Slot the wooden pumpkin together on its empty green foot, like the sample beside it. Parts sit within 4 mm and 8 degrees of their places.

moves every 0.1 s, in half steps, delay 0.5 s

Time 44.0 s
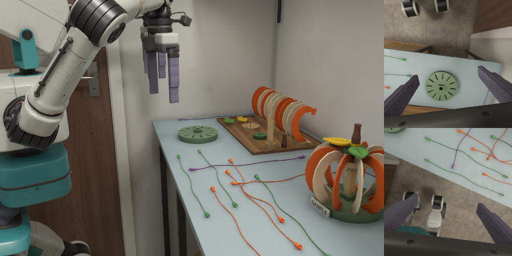C518 R479556490500600500548500412128e457501419 L464553572500600500452500588128e391502578

hold
R500498500
R500494500
R500490500e500488500 L500502500e497490505
R500484500e501480498 Le496482507
R500480500e501476498 Le496478509
R500476500e500474500 Le497478510
R500470500e500470500 Le497476510
R500466500e500466500 Le497472512
R500464500e500462500 Le497468512
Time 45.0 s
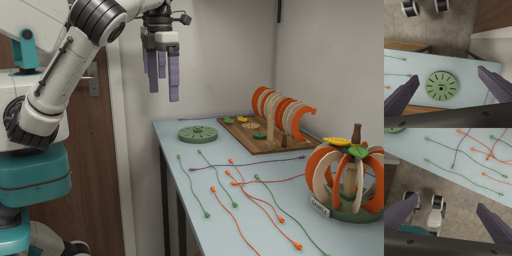C518 R479555490499600500548500412128e457500419 L464553572500600500452500588128e391501578

R500462500e500460500 Le498466513
R500460500e500460500 Le498466513
R500458500e500460500 Le501468512
R500456500e500460500 Le501468512
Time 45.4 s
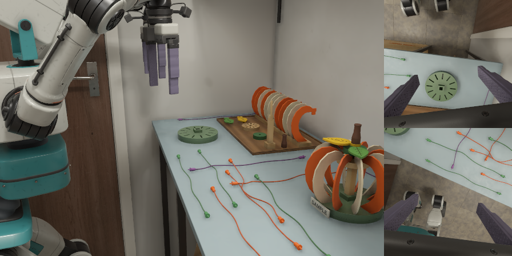C518 R479548490499600500548500412128e457492419 L464553572500600500452500588128e390495581

R500456500e500458500 Le502468510
R500458500e500458500 Le502468510
R500460500e500460500 Le503468508
R500462500e500460500 Le503468508
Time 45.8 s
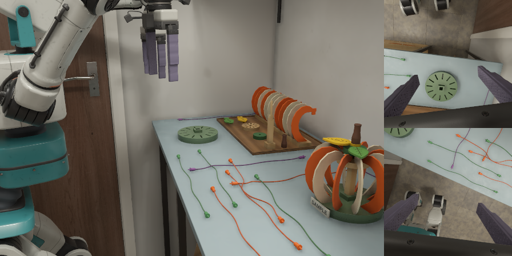C518 R479540490500600500548500412128e457486419 L464553572500600500452500588128e390489583

R500464500e501460498 Le505468509
R500468500e501464498 Le505472507
R500472500e500472500 L500500500e504478506
R500476500e500476500 L500498500e503482504
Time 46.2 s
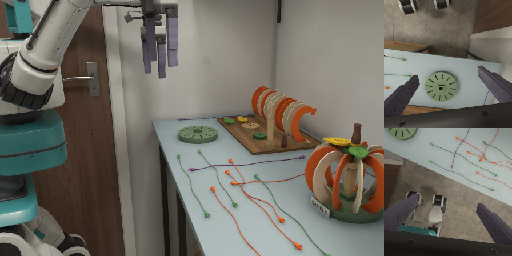C518 R479531490499600500548500412128e457477419 L464553572500600500452500588128e390482585

R500480500e500480500 Le503486504
R500486500e500486500
R500492500e500492500
R500496500
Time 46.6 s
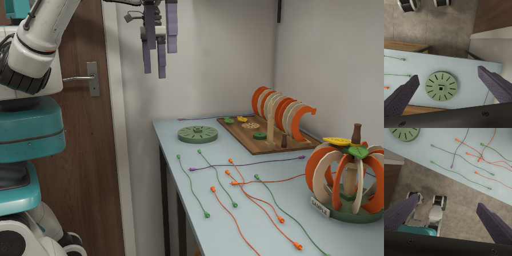C518 R479523490500600500548500412128e457468419 L464553572500600500452500588128e391475587

hold
hold
Le500508509
Le501526525
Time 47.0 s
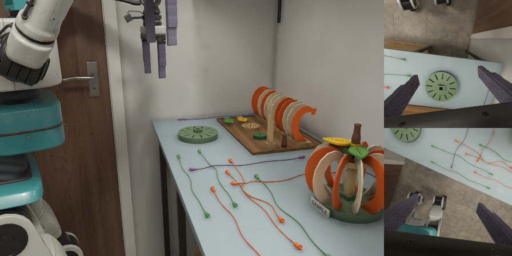C518 R479519490500600500548500412128e457464419 L464553572500600500452500588128e392472588

Le502540537
L500500500e506548538
Le508550535
Le507550530
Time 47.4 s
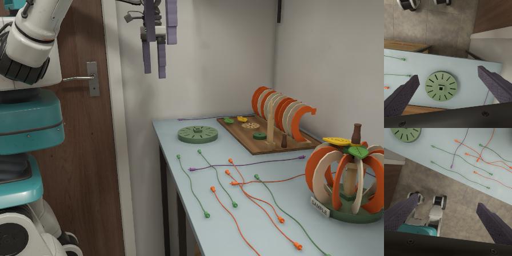C518 R479518490499600500548500412128e457463419 L464553572500600500452500588128e392472588

Le509552527
Le511554523
Le513556520
Le515554514
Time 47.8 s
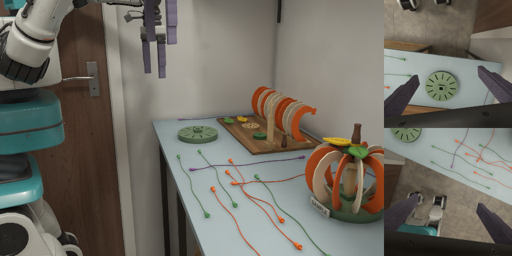C518 R479518490500600500548500412128e457463419 L464553572500600500452500588128e392480594

Le514556511
Le517554506
L500500500e516554503
Le513538500
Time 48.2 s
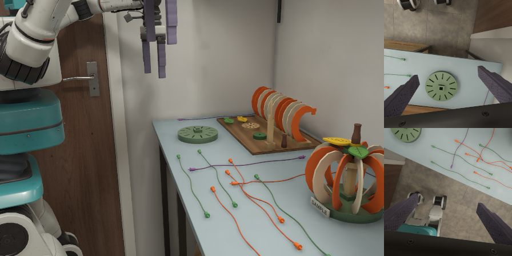C518 R479518490500600500548500412128e457463419 L464553572500600500452500588128e394491600

hold
hold
L511512519500492500500e498488499
L525526539500482500460e498490499
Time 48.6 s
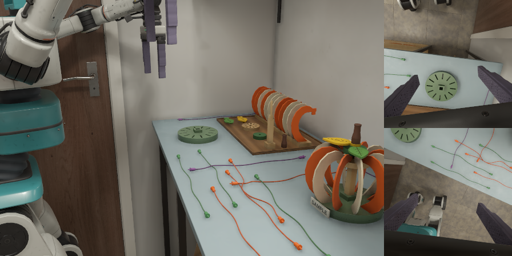C518 R479518490499600500548500412128e457463419 L464553572500600500452500588128e398506603

L535538557500474500460
L537542560500470500460
L531536551500474500500
L521522535501482498500
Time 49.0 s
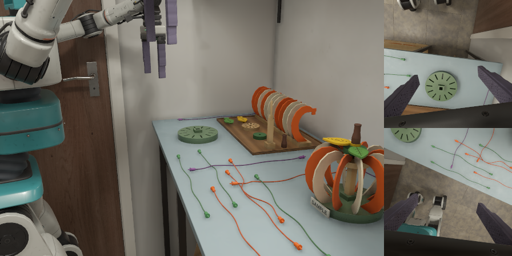C518 R479518490500600500548500412128e457463419 L465554574500600500450500587128e399507603

L509512518501492498460
L502502505501498498460
L500500500503500499460
L500498500501500498460
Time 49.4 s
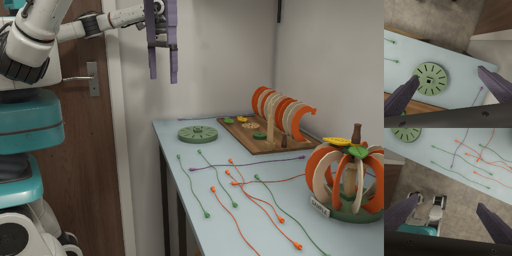C518 R479518490500600500548500412128e457463419 L471561584499600499435500576120e400509602

L500500500500500500468
L500500500
hold
hold
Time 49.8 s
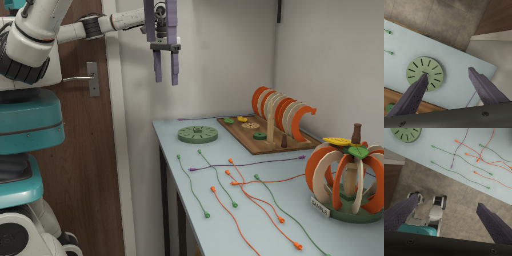C518 R479518490500600500548500412128e457463419 L473564588500600500431500572078e401510602

B500500498
B500500494
B500500487
B500500479
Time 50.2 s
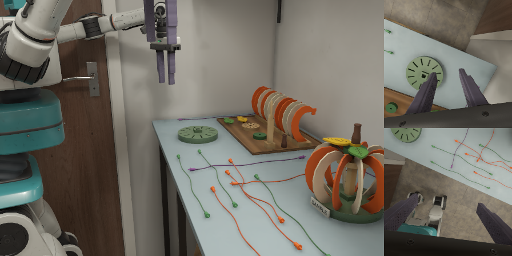C518 R479518490499600500548500412128e457463419 L473564588500600500431500572048e401510602

R501500498 B500500471
L501500498 B500500465
B500500459
L501500498 B500500453
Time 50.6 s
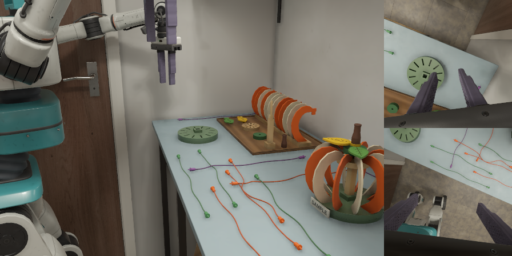C518 R479518488500600500546500411128e456463418 L475564586500600500432500574046e403510601

R499500497 B500500446
B500500441
L501498498 B500500436
B500500432
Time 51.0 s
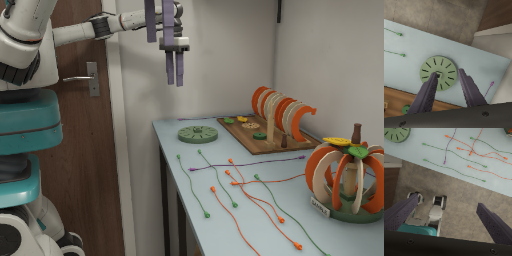C518 R479518477500600500537500407128e449463409 L485564574500600500440500580046e415510597

L501500498500502500500 B500500428
B500500425
B500500422
B500500419
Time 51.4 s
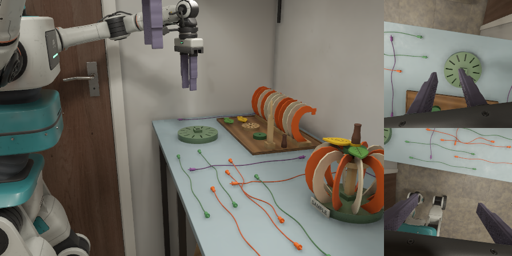C518 R476518460500600500523500403128e438463399 L498564555500600500453500588046e429510590

B500500418
B500500417
B500500417
B500500417
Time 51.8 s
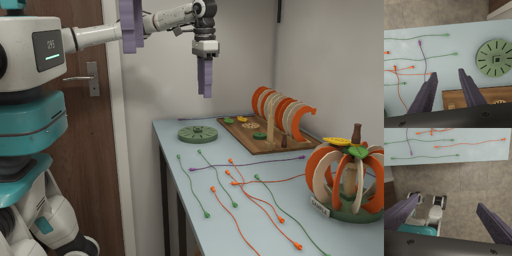C518 R468518436500600500500500400128e418463386 L510564525500600500475500597046e451510574

B500500418
B500500420
B500500422
B500500424
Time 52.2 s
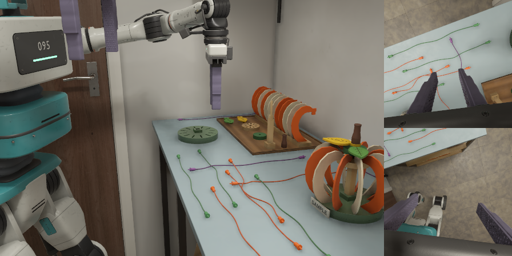C518 R451518411500600501472501404128e385463375 L516564483500600500503500600046e475510544

B500500428
B500500432
B500500437
B500500441
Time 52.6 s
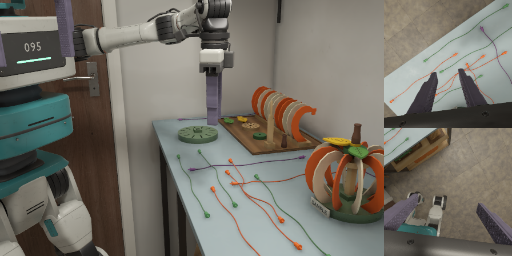C518 R433518395500600501452501412128e365463374 L512564452500600501524500597046e484510523

B500500447
L502500501 B500500453
B500500459
R502500501 L501500503 B500500465
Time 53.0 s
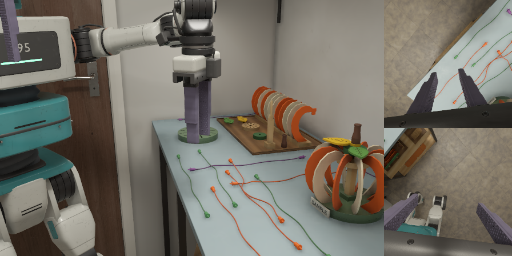C518 R412518383500600501434501425128e340463378 L502564421500600501545500589046e490510497

B500500472
B500500479
L502500501 B500500486
R502500501
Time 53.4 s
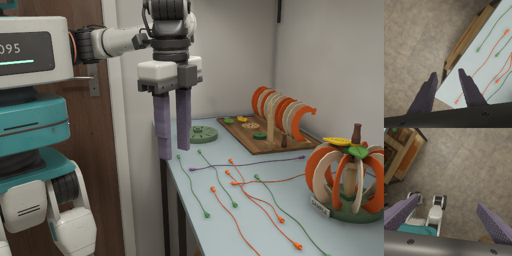C518 R395518378500600501423501436128e323463384 L490564402500600501558500581046e490510477

L502500501 B502500503
B507500513
L502500501500498500500 B514500524
R504500497 B521501536
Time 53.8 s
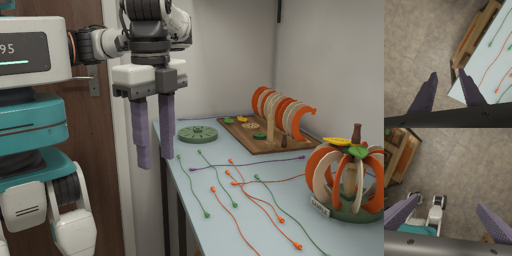C518 R387518376500600501418500442128e314463389 L483564392500600500565500576046e489510465

L504502500 B527501547
R504500500 L504502502 B532502556
B536502564
B540502570
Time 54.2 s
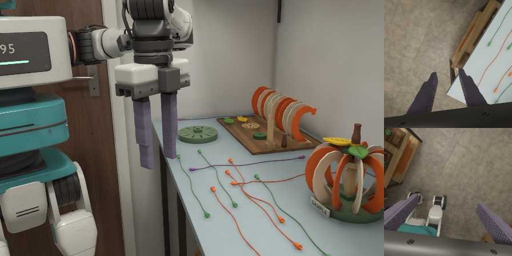C518 R390518375500600500420500440128e316463388 L486563394500600500563500578046e490510466

B542503574
L502500501 B543503576
R501500503 B544503577
B543503576
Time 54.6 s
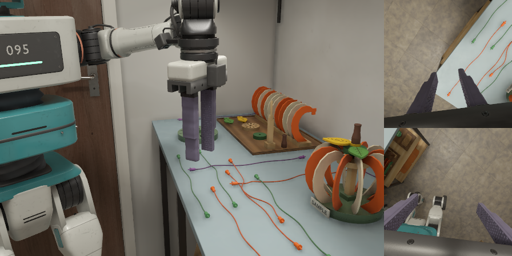C518 R419518369500600500431500427128e345463368 L510563405500600500547500588046e501510478

B541503573
B538503568
B535502562
L498500499 B530502554
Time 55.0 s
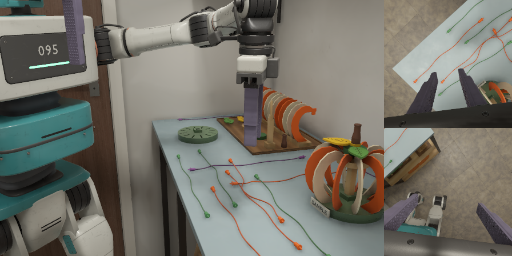C518 R452518369500600500447500415128e374463355 L534563422500600500529500596046e509510490

B525501544
B519501534
B513500523
R496500498 L499498497 B506500511
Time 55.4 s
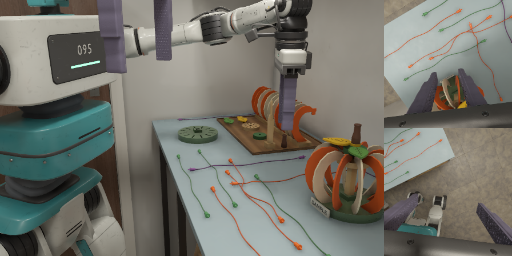C518 R490518378499600500469500405128e424463345 L557563449500600500505500600046e518510511

hold
hold
hold
hold
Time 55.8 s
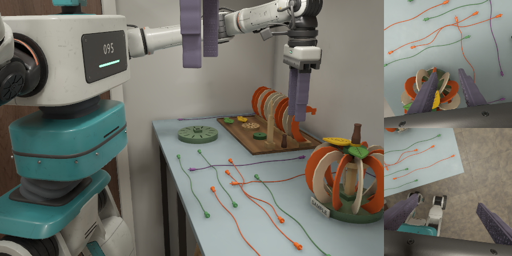C518 R507518385499600500480500402128e444463345 L566564463500600500494500600046e519510520

R501500498
hold
hold
hold
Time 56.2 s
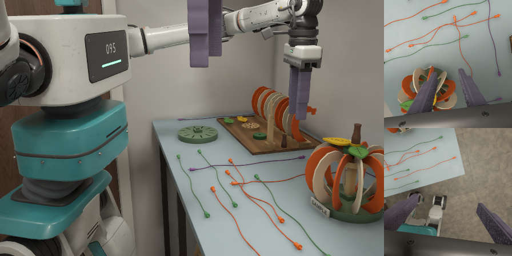C518 R507518385500600500480500402128e445463345 L566563463500600500494500600046e519510520

L499502529500498500500
L500504560500496500500
L500506591500496500500
L499508611500494500500
L499510620500494500500
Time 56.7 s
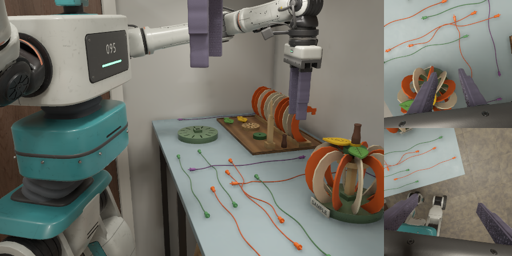C518 R507518385500600500480500402128e445463344 L566563463500600500494500600046e519510520

L499510620499494502500
L499508620499494502500
L499508620502492501500
L499508620502492501500
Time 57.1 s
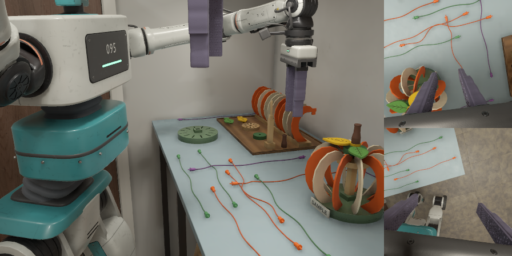C518 R507518385500600500480500402128e445463344 L566564475500600500492500600046e517511530

L498508619500494500500
L498508613500494500500
L499510602502494501500
L501514576503496499500
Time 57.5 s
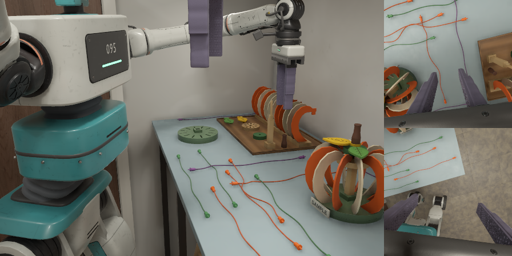C518 R507518385500600500480500402128e445463344 L566566501500600499487501599046e509514549

L500516547
L501510521500498500500
hold
L501500498
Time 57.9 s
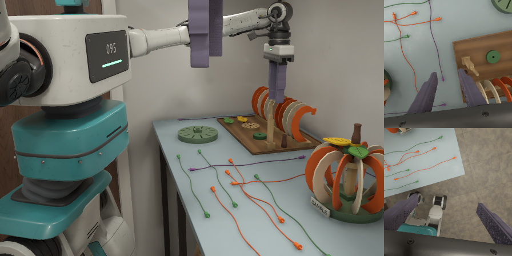C518 R507518385500600500480500402128e445463344 L566568529500600499481501598046e499516562

hold
hold
hold
L501512512500498500500
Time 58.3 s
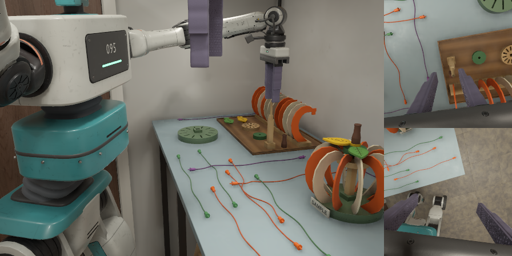C518 R507518385500600500480500402128e445463344 L566571539500600499479501598046e497517564

L501526521500496500500
L501546516
L502562505e493514505
L500570500e496514505
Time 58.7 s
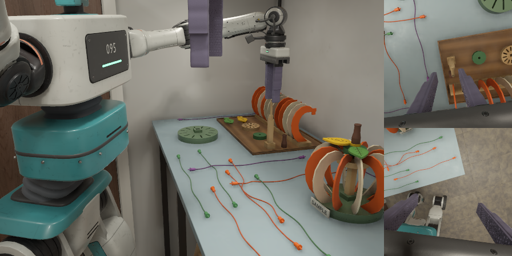C518 R507518385500600500480500402128e445463344 L566571538500600500479500598046e497517564

L500570500
L500560500
L500544500
L500524500
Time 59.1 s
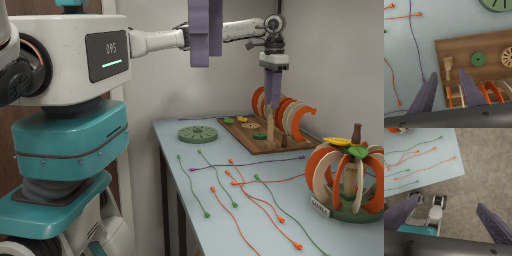C518 R507518385500600500480500402128e445463344 L566578541500600500477500597046e496519565

hold
hold
L500498500500500500460
L500498500500500500460
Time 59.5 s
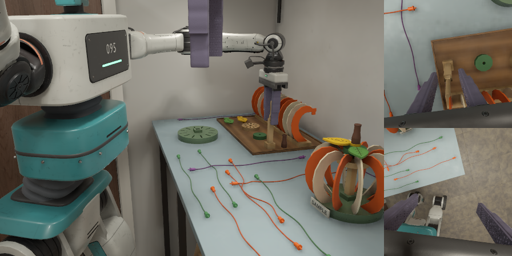C518 R507518385500600500480500402128e445463344 L566593541500600500478500597046e495523566

L500500500500500500460
hold
L500500500500500500469
hold
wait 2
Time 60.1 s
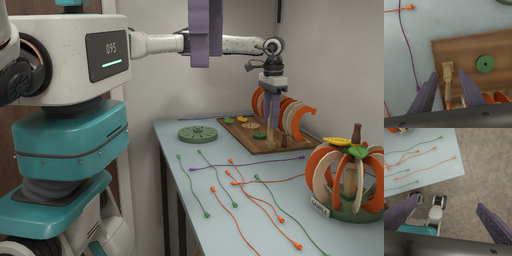C518 R507518385500600500480500402128e445463344 L566594541500600500478500597046e495523566

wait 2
L500484500
L500466500
L497458501500496500500
L494462504500492500500
L480470513500482500500
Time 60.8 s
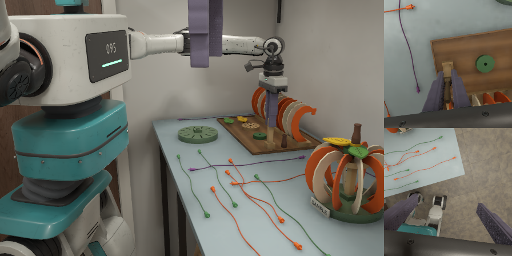C518 R507518385500600500480500402128e445463344 L566594541500600500478500597015e495523566

L460480523500470500500
L435486537500454500500
L414490549499440502500
L402494555499432502500
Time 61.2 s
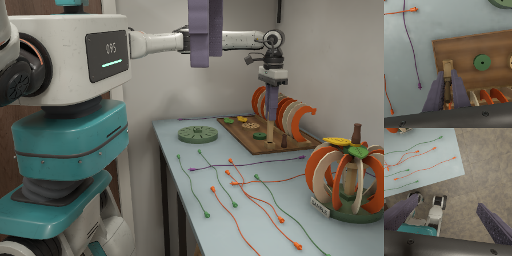C518 R507518385500600500480500402128e445463344 L566587541500600500476500597015e495522566

L397496557499430502500
L396496558499428502500
L395496560499428502500
L395496560499428502500e388504521
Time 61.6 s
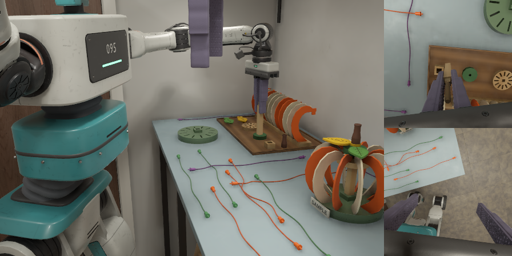C518 R507518385500600500480500402128e445463344 L555583548501600500450500587015e487521572

L396496558499428502500e390508511
L402496555499432502500e396506503
L414498549499440502500e409506491
L438506536499452502500
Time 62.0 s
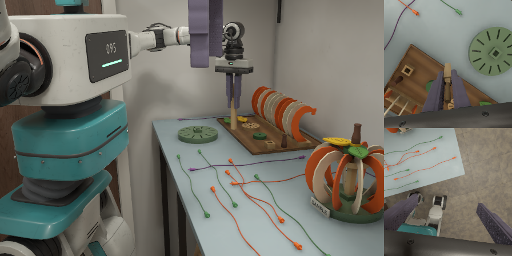C518 R507518385500600500480500402128e445463344 L533582561501600500413501549015e464521583

L463512522499468502500
L484508510501484503500
hold
L500500500
